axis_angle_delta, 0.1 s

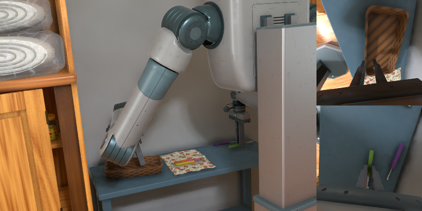R 554 -353 33, 0 -1 -100, 99 -12 1, 13. L 551 214 77, 11 -27 -95, 97 -18 17, 26. Base. Camera -785 769 650, 87 -43 -22, -46 -89 -8

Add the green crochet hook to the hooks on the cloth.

right position: 0.0 0.0 2.5; rotation: 0.03 -1.00 0.00 1.3; gripper: 0.0
left position: 0.0 0.0 0.0
base: 0.0 0.0 0.0
